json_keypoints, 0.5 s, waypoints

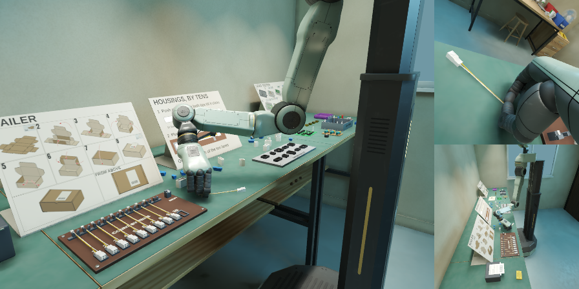R 306 335 777, -2 1 -100, -81 58 2, 0, tips 23 50 128, 25 64 130, 8 52 80, -14 49 72. Base. Camera -208 944 1157, 57 -77 -26, -81 -59 -2
{"arm": {"points": [307.9, 334.6, 896.8, 313.8, 329.6, 776.6, 297.6, 341.3, 777.0], "thumb": [22.5, 49.5, 128.0], "index": [25.0, 64.1, 129.8], "middle": [8.1, 52.4, 80.1], "ring": [-13.7, 49.5, 71.6]}, "base": [0.0, 0.0, 0.000]}

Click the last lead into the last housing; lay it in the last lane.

{"arm": {"points": [314.1, 340.4, 928.6, 319.4, 335.3, 808.4, 303.4, 348.7, 808.9], "thumb": [24.4, 59.1, 122.3], "index": [27.0, 54.9, 124.8], "middle": [8.2, 53.4, 76.5], "ring": [-13.7, 50.6, 68.1]}}
